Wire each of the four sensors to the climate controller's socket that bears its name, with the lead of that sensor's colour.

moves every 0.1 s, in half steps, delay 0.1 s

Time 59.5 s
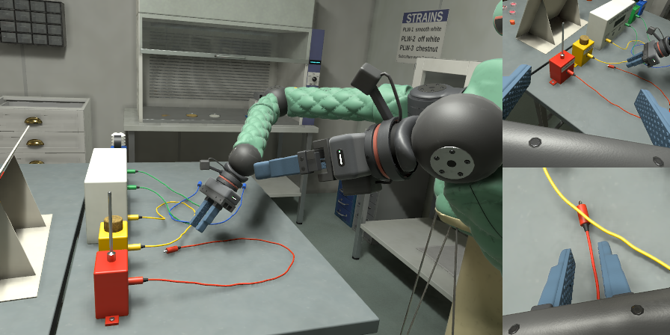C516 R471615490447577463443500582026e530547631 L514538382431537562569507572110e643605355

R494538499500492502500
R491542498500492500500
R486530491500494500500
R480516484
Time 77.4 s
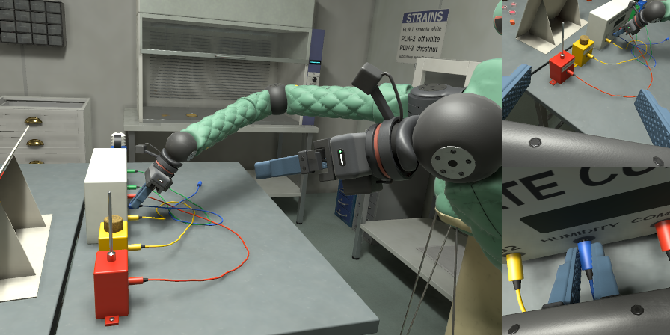C516 R422616521442579483472500596013e529545630 L514538382431537562569507572110e644605355

R485496497
hold
hold
R494496499
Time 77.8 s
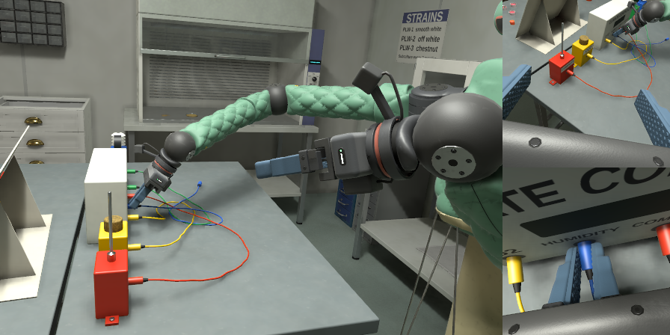C516 R422616521442579482472501596013e529545630 L514538382431537562569507572110e643605356

R502496502500502502500
hold
R502496502
hold
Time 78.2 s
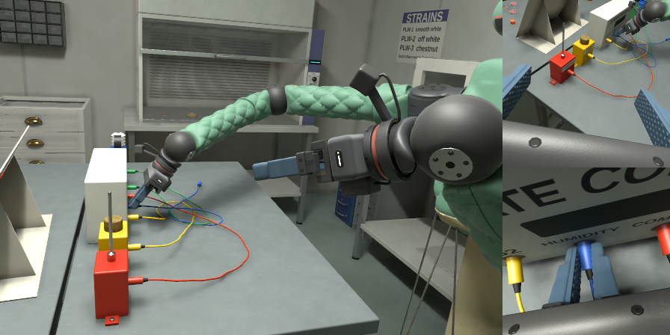C516 R422616521441579483472500596013e529545630 L514539382431537562569507572110e643605355

hold
R502496500500500500520
hold
hold
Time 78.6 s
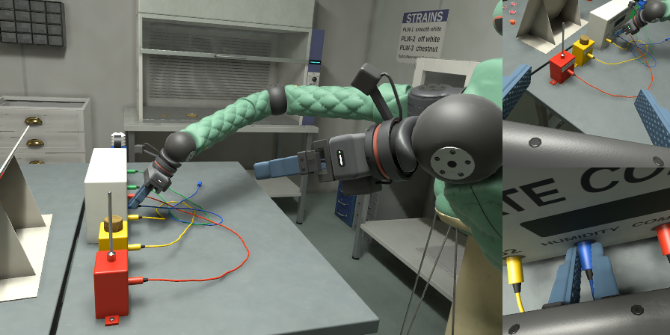C516 R422616521441579482472500596013e529545630 L514538382431537562569507572110e644605355

hold
hold
R504494499
hold
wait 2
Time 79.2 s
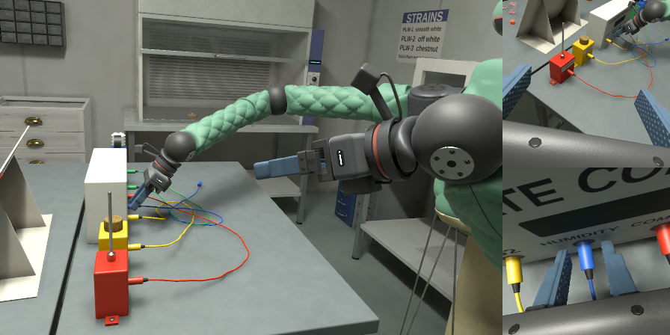C516 R422616521441579483472500596033e529545631 L514538382431537562569507572110e644605355

R511480504
R521464514500502500500
R534448534500510502500
R542444552500518502503
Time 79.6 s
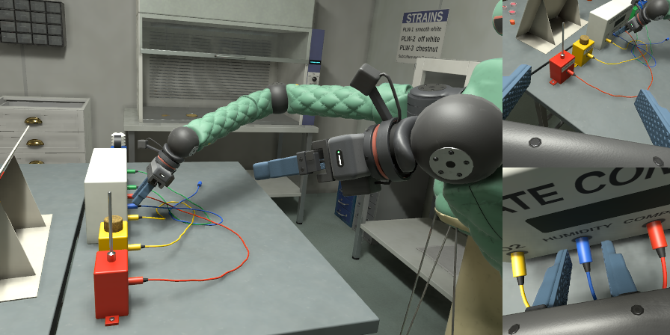C516 R426609525440579485475500597033e533543635 L514539382431537562569507572110e644605355

R539454557500528500500
R530468555500534500500
R525478552500538502500
R523482552500540502500
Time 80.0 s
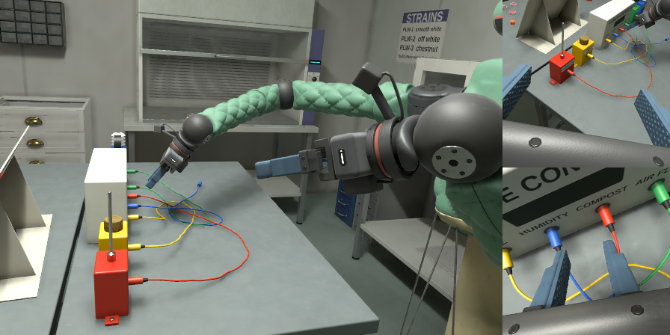C516 R433602537438578499498500600036e538540641 L514538382431537562569507572110e644605355

R526484556500540502500
R527484558500538500500
R526488556500538500500
R525490558502538502500
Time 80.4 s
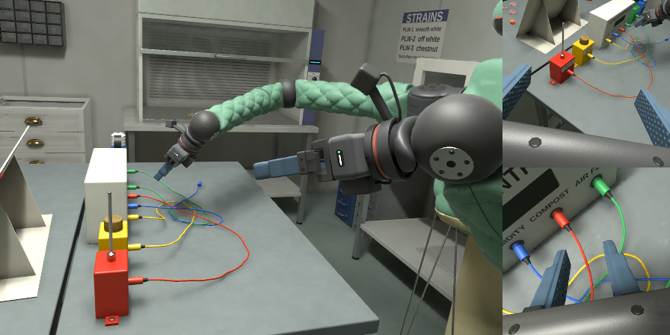C516 R438600549439578516527501596036e541539645 L514538382431537562569507572110e644605355

R525492558502540502500
R524492556502540502500
R524494556502538502500
R524496556500538500500
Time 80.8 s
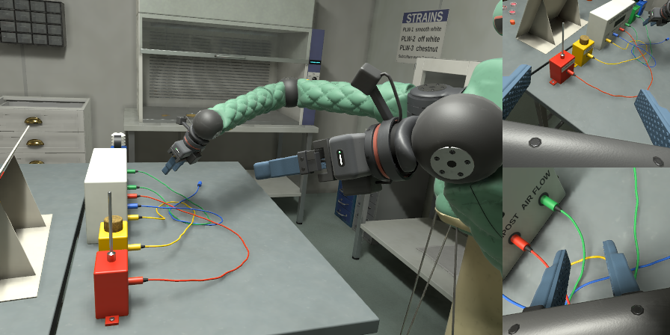C516 R443599561446577534553500585036e543539647 L514539382431537562569507572110e644605355

R527498558500538500500
R527498558502538502500
R527500558502538502500
R524502556502538500500
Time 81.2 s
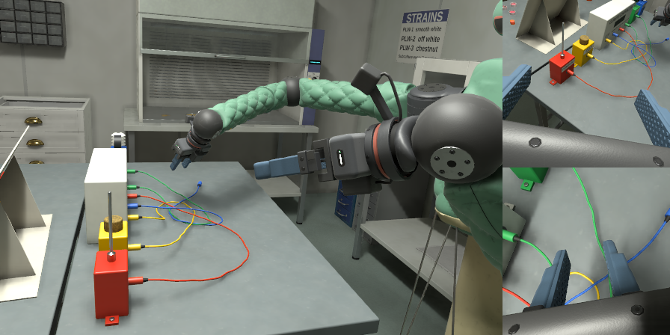C516 R448600574457576548575500566036e545538649 L514538382431537562569507572110e644605355

R524504556502540500500
R524504554502540502500
R526506554502538502500
R526508556502538500500
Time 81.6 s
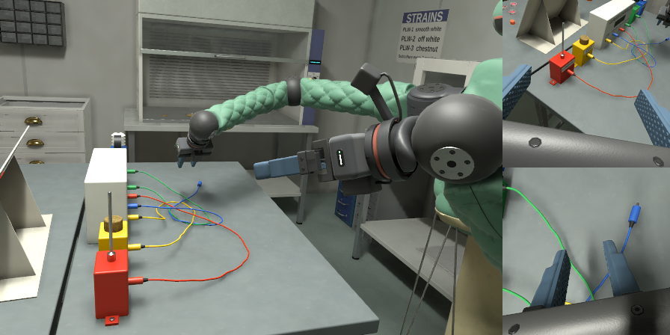C516 R453602586472576560591500542036e547538650 L514539382431537562569507572110e644605355

R526510554500538500500
R525512552500538500500
R525518552502538500500
R525524552502536500500
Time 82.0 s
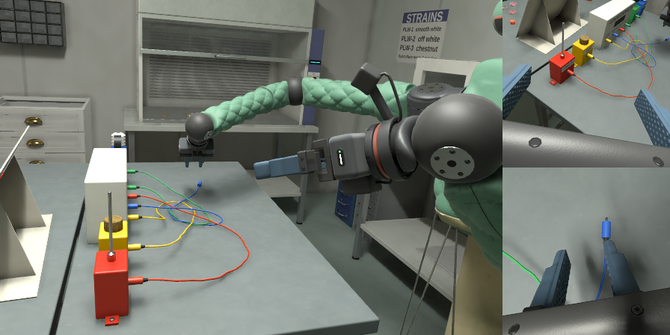C516 R458605597491575565599500514036e549537652 L514538382431537562569507572110e644605355

R520534547502526500500
R517538539502516500500
R512532526
R506516511
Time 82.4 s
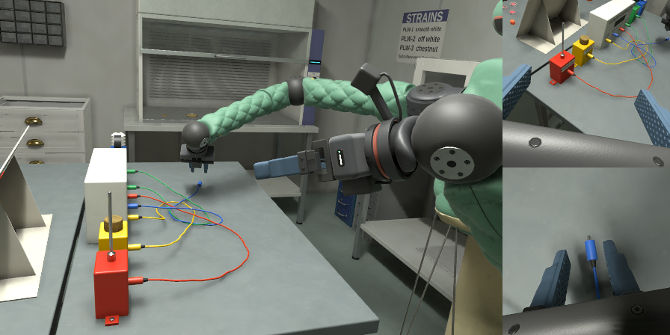C516 R461613606500574567600499501036e550537653 L514538382431537562569507572110e644605355

R504504501
hold
hold
R501516506498502502497
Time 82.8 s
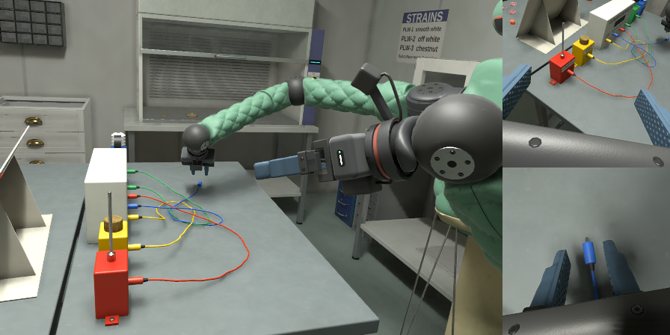C516 R461614606500574567600499501036e550537653 L514539382431537562569507572110e644605355

R501534514
R501542516
R503538512
R503530505498502500500
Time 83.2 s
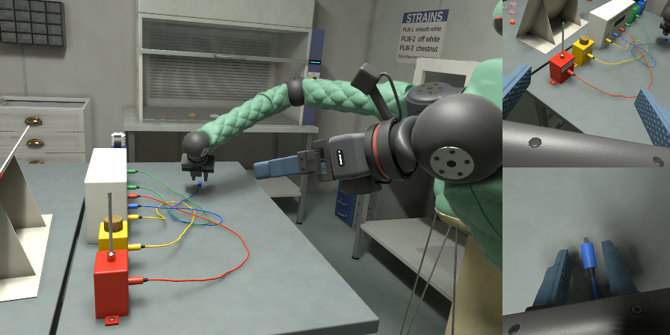C516 R461623609500575566600500500033e550538653 L514538382431537562569507572110e644605355

R502516502
R502504500
hold
hold
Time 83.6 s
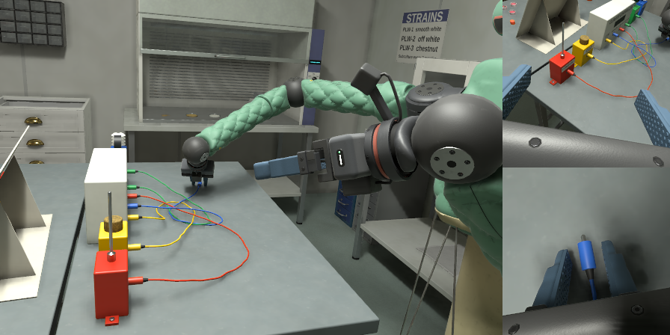C516 R461626609501575566600500499033e549539653 L514538382431537562569507572110e644605355

R502496500500500500467
hold
hold
hold
hold
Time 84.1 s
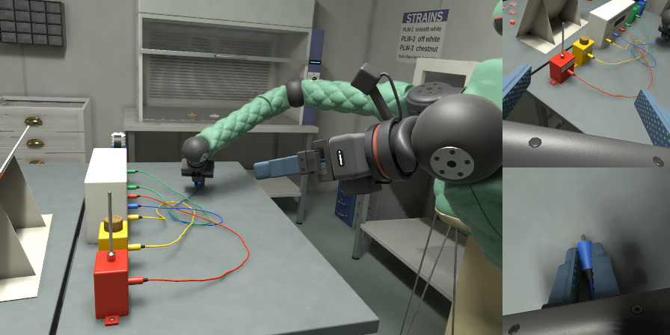C516 R461626609501575566600500499013e549539652 L514538382431537562569507572110e644605355

hold
R502478502
R498460502500498500500
R491444508495488495500
R486440513490478490500
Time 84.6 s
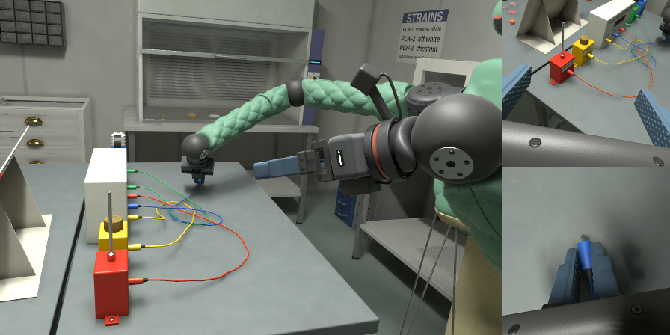C516 R460621609500576565600500500013e551537654 L514538382431537562569507572110e644605355

R485450515485472489500
R484466514483470487500
R482474512483470487500
R480476512483468489500
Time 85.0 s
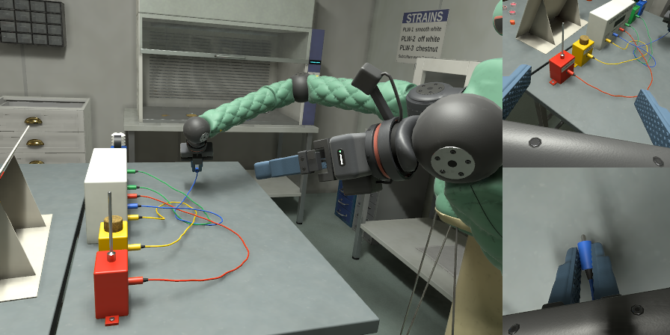C516 R456612613495583556597491522013e557534658 L514538382431537562569507572110e644605355

R479476515484468491500
R479478515484466491500
R479480515484466493500
R479482517485468495500
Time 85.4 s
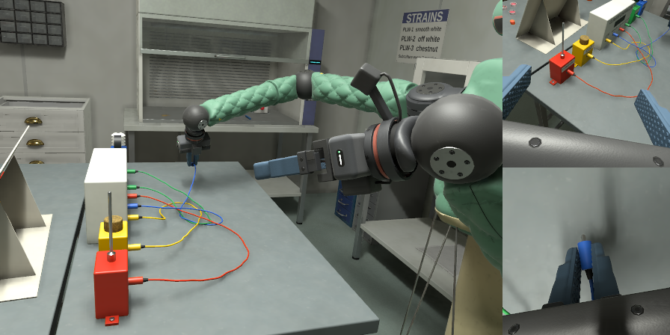C516 R451608616489589543588489546013e561531662 L514538382431537562569507572110e644605355

R477484517485466495500
R475484518487466497500
R473486518487464499500
R473488516485464499500
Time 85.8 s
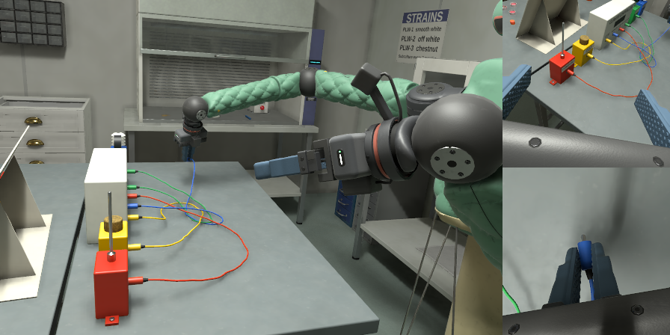C516 R446606619484593532576491565013e564529663 L514538382431537562569507572110e644605355

R471488518486466501500
R471490518488466503500
R471492518489466504500
R469492519489464506500e496512499
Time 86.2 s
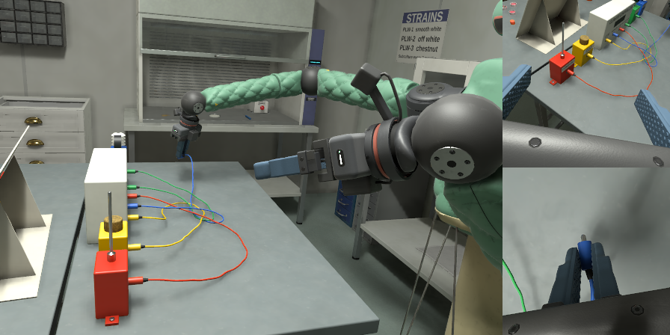C516 R439604624476596515553499585013e567528665 L514538382431537562569507572110e644605355

R467492519490464508500
R465492518490466510500
R465496520492466512500
R463498518493466514500
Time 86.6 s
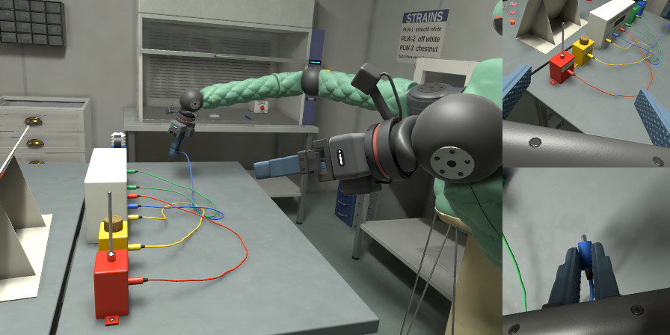C516 R431604628468595501529509595013e568529666 L514538382431537562569507572110e644605355

R461500519494466518500
R461500519496468519500
R461502519499470523500
R459504517501470524500
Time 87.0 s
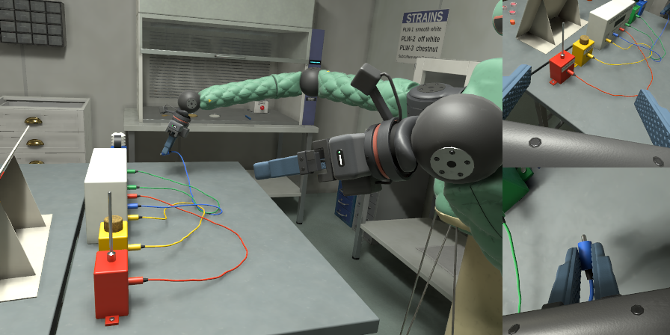C516 R423605632460591490506514599013e567529665 L514539382431537562569507572110e644605355

R457506517505472525500
R454508516508476527500
R454514514510478527500
R450518513512480526500
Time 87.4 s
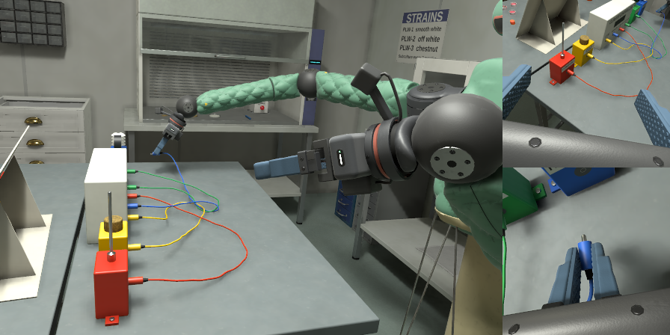C516 R412608636445582482481509598013e564531663 L514538382431537562569507572110e644605355

R450524507509488521500
R451528502505494513500
R467522497
R483512497
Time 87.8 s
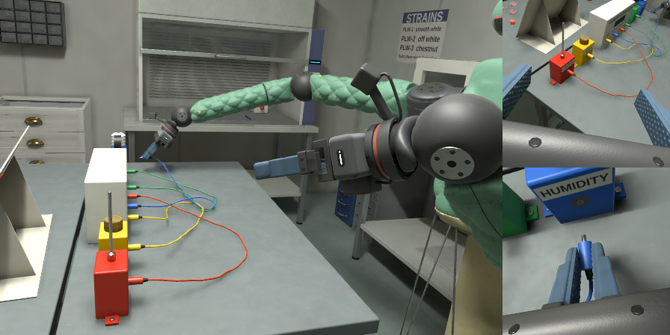C516 R400614637437575481472501596013e556535658 L514539382431537562569507572110e644605355

R498500498
hold
R504494499
hold
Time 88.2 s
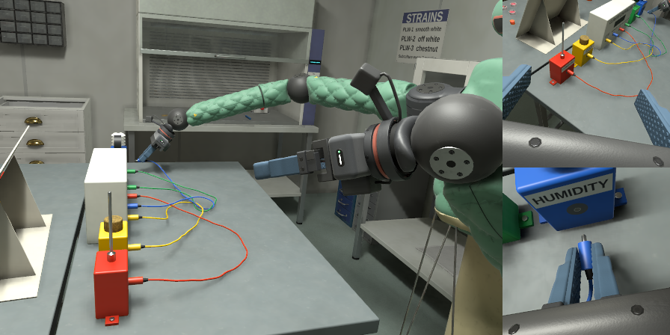C516 R399615637437575481472501596013e556535658 L514538382431537562569507572110e644605355

R500496498
R491496494
R479496490502498500500
R473496487
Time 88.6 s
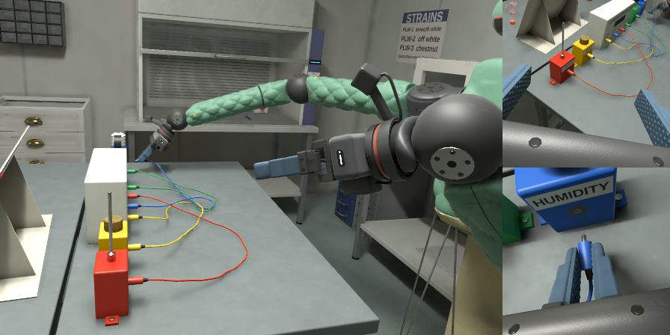C516 R397616636437575481472501596013e553536655 L514538382431537562569507572110e644605355

R473494489
R480494492
R487492495
R487492497500500502500
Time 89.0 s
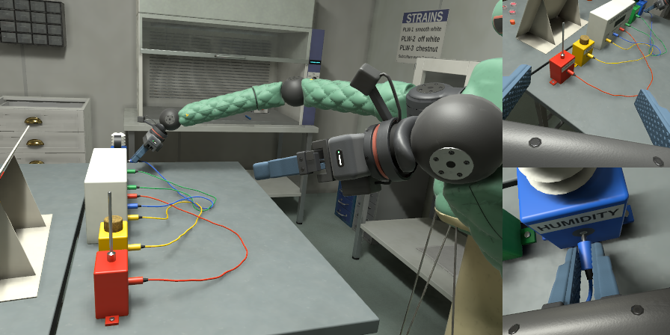C516 R392616635437576481472500596013e549538652 L514539382431537562569507572110e644605355

R482494494
R480496494499502504500
R482496494
hold
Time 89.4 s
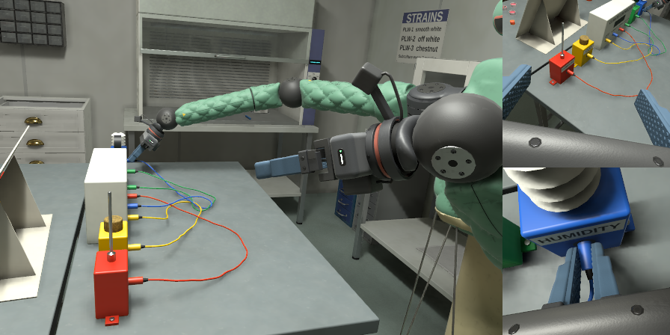C516 R389616634438576481471500596013e546540650 L514538382431537562569507572110e644605355

hold
R496496499
R502496502501500504500
R504496501
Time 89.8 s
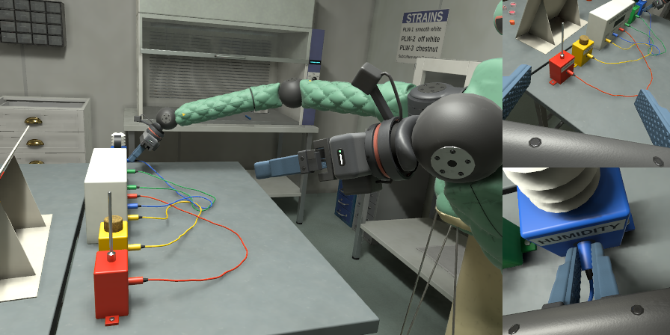C516 R390616634437576481472500596013e547539650 L514539382431537562569507572110e643605356

hold
hold
R502496498500500500520
hold
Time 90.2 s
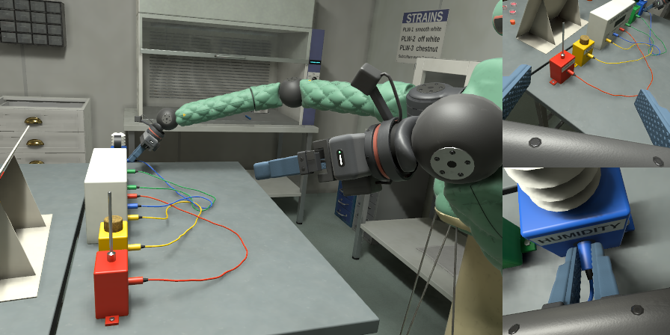C516 R390616634437576482472500596013e547539650 L514538382431537562569507572110e644605355

hold
hold
hold
hold
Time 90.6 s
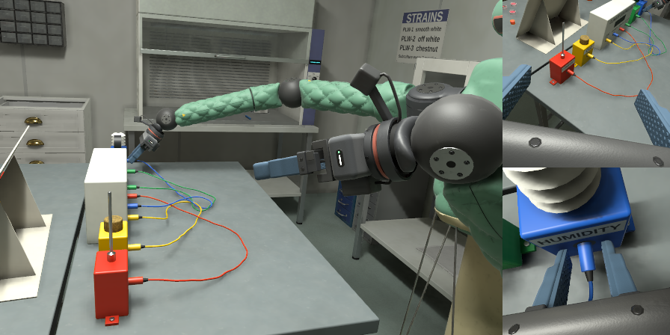C516 R389616634437576482472500596033e547539650 L514539382431537562569507572110e644605355

hold
hold
hold
R515482501
R528468506
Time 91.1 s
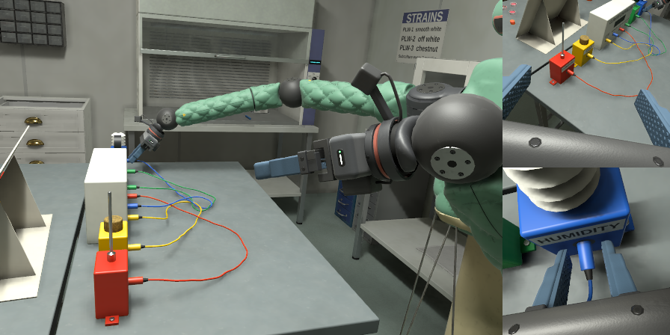C516 R390616634437576482472500596033e548539651 L514539382431537562569507572110e644605355

R546446513
R561432516
R570428520
R572430519e556482541
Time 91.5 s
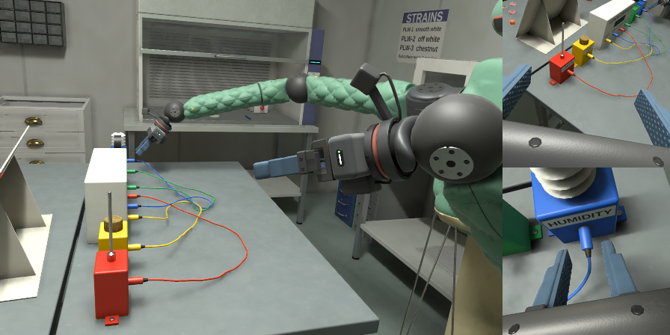C516 R400604637437576482472499596033e560532661 L514538382431537562569507572110e644605355

R572436519e555486535
R565446517e547488529
R550462514e530492518
R530476506
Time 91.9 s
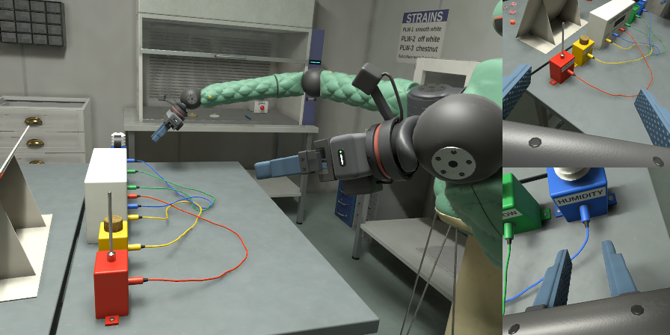C516 R414592641437576482472499596033e574529669 L514538382431537562569507572110e644605355

R513488501
hold
hold
hold
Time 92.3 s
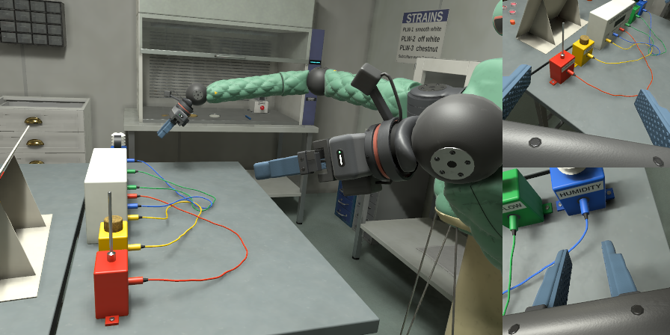C516 R416591642437576482472500596033e575528670 L514539382431537562569507572110e644605355

hold
hold
hold
R504494499
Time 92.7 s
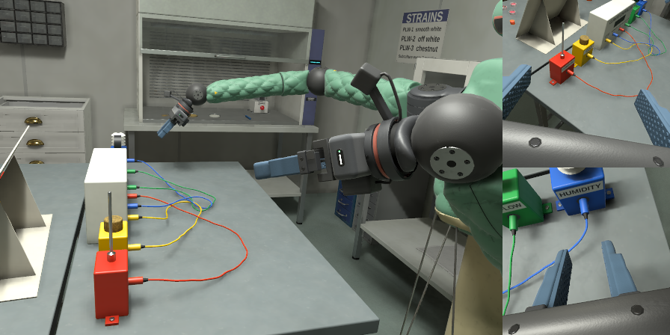C516 R416590642437576482472500596033e575528670 L514538382431537562569507572110e644605355

hold
hold
hold
hold
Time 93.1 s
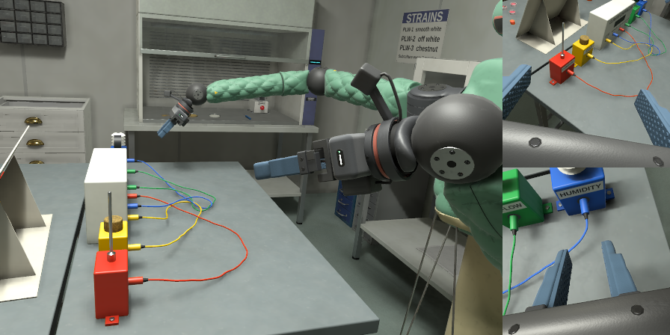C516 R416590642437576482472500596033e576528670 L514538382431537562569507572110e644605355

done
